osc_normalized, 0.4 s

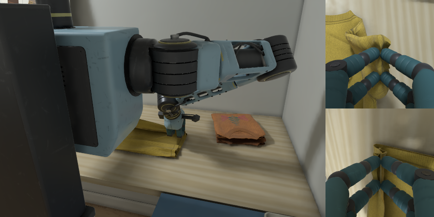R 434 -156 43, 61 0 -79, -79 -1 -61, 0, tips 19 -6 132, 19 9 131, -19 8 131, -19 -6 132. L 460 129 108, 32 48 -82, 94 -9 32, 0, tips 18 8 131, 19 -8 131, -19 -7 131, -19 8 131. Base. Camera -358 -349 465, 88 28 -38, 30 -95 -2

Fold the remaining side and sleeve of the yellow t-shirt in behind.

[0.000, 0.000, 0.000, 0.000, 0.000, 0.000, 1.00, 0.000, 0.000, 0.000, 0.000, 0.000, 0.000, 0.000, 0.000, 0.000, 0.000, 0.000, 0.000, 0.170, 0.002, -0.015, -0.020, 0.090, -0.243, 1.00, 0.000, 0.000, 0.000, 0.000, 0.000, 0.000, 0.000, 0.000, 0.000, 0.000, 0.000, 0.000, 0.000, 0.000, 0.000]
